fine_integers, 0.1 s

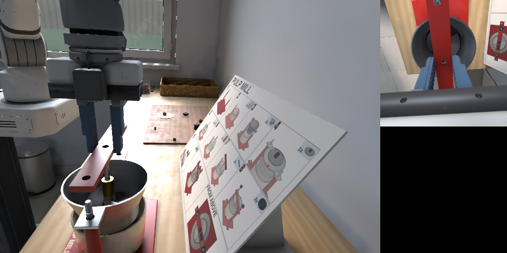R 436 -440 1054, 0 1 -100, 100 3 0, 26. Base. Camera 541 -743 1202, 7 93 -36, 100 -5 6
43626,-43988,105401,-21814,-22544,-79,2566,0,0,0

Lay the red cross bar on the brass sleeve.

43584,-44074,104278,-21822,-22551,-89,0,3,-1,-2
